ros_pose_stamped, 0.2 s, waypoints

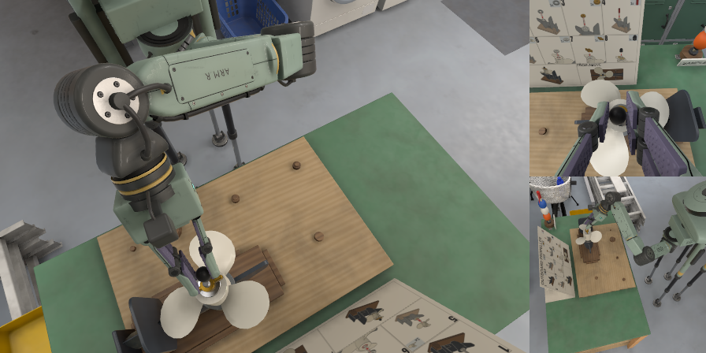R 763 -156 301, 61 -4 -79, -8 -100 0, 20. Base. Camera 863 -102 736, -37 20 -91, 51 86 -2
pose: {position: {x: 0.7631, y: -0.1562, z: 0.3011}, orientation: {x: 0.946, y: -0.036, z: 0.322, w: 0.011}}
gripper: {position: 0.0197}
base: {forward: 0.0000, left: 0.0000, turn_left: 0.000}

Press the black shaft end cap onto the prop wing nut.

pose: {position: {x: 0.7720, y: -0.1613, z: 0.3021}, orientation: {x: 0.944, y: -0.036, z: 0.329, w: 0.011}}
gripper: {position: 0.0000}
base: {forward: 0.0000, left: 0.0001, turn_left: 0.000}
